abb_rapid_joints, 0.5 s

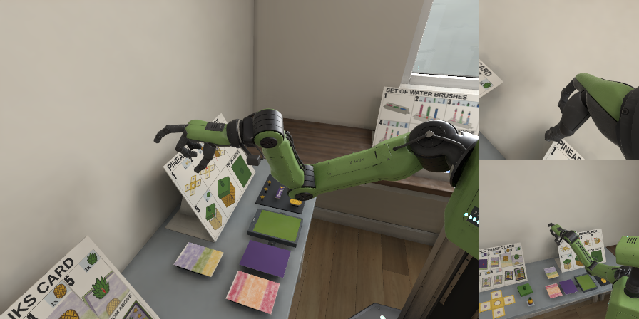R joints 44 38 111 -87 21, 606 -443 362, 48 -43 -77, 67 -38 64, 60, tips 15 -1 124, 20 32 83, 4 117 124, -9 30 78. Torso joints 581. Camera 745 150 728, -38 -76 -53, -89 45 -2
MoveAbsJ [43.9,38.4,111.4,-87.0,21.2], vmax, fine, tool0;
g_MoveTo 60.1;
Set_thumb [14.9,-1.1,124.1];
Set_index [19.6,31.5,83.1];
Set_middle [3.8,116.5,123.7];
Set_ring [-8.8,30.3,78.1];
Set_torso [581.4];

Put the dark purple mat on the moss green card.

MoveAbsJ [34.2,45.1,117.4,-84.1,23.5], vmax, fine, tool0;
g_MoveTo 59.6;
Set_thumb [14.9,-1.0,124.1];
Set_index [19.6,31.6,83.8];
Set_middle [3.9,116.3,123.3];
Set_ring [-8.8,30.2,78.0];
